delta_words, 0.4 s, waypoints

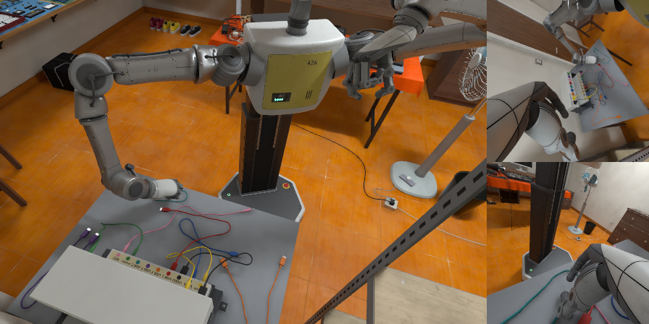R -250 889 591, -11 95 28, 95 1 32, 10, tips 17 32 123, 18 70 124, 7 47 80, -11 43 71. L 301 358 510, 11 86 -49, 99 -9 8, 16, tips 16 -28 122, 17 -73 124, 7 -47 80, -11 -43 71. Base. Camera 923, 3 76 65, 100 -4 0

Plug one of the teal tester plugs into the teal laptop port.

R left 78 up 10 tipaway 4 ccw 33 tipleft 4 close 1t500500500i500500500m500500500r500501499 L away 1t500500500m500500499r500500500 B500500500
